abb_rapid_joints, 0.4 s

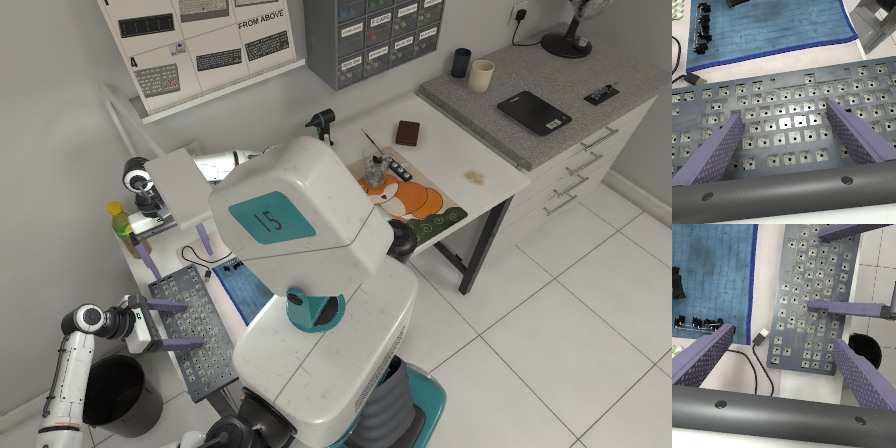R joints 102 5 -90 55 -67 101 -103, 499 -6 123, -22 10 -97, 41 91 0, 123. L joints 73 46 -75 97 116 -78 -68, 413 89 28, -27 -59 -76, -91 41 0, 104. Torso joints 195. Base. Camera -165 268 1021, 36 -51 -78, -82 -57 -1
T_ROB_R: MoveAbsJ [101.8,5.1,-89.7,55.4,-67.4,101.2,-102.8], vmax, fine, tool0;
T_ROB_R: g_MoveTo 123.2;
T_ROB_L: MoveAbsJ [73.2,46.5,-74.8,97.0,116.1,-77.9,-68.1], vmax, fine, tool0;
T_ROB_L: g_MoveTo 103.8;
Set_torso [195.3];
Set_base [0.0,0.0,0.0];

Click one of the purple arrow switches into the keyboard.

T_ROB_L: MoveAbsJ [73.8,46.5,-74.4,97.1,116.4,-78.5,-67.5], vmax, fine, tool0;
Set_base [-0.1,0.0,0.0];
